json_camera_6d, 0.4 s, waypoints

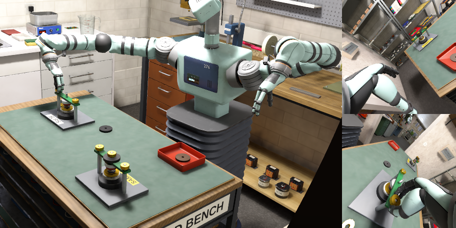R -484 -109 1773, -7 92 39, 53 37 -76, 26, tips 13 21 104, 20 59 105, 5 60 105. L 295 -20 1326, -7 92 40, 64 -26 72, 81, tips 13 10 103, 18 -89 104, 3 -90 105. Camera 767, 7 -92 -40
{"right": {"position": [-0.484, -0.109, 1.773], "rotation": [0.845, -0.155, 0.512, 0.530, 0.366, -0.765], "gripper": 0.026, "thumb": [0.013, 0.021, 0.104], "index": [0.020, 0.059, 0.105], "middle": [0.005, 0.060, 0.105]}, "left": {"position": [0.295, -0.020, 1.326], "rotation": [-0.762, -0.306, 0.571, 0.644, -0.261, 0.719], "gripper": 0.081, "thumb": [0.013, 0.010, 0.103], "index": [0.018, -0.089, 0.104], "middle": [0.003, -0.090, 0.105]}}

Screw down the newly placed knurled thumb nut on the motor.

{"right": {"position": [-0.483, -0.109, 1.773], "rotation": [0.898, -0.116, 0.424, 0.434, 0.388, -0.813], "gripper": 0.020, "thumb": [0.013, 0.026, 0.103], "index": [0.020, 0.055, 0.105], "middle": [0.005, 0.057, 0.104]}, "left": {"position": [0.296, -0.020, 1.326], "rotation": [-0.762, -0.306, 0.570, 0.644, -0.261, 0.719], "gripper": 0.081, "thumb": [0.013, 0.010, 0.103], "index": [0.018, -0.089, 0.104], "middle": [0.003, -0.090, 0.105]}}
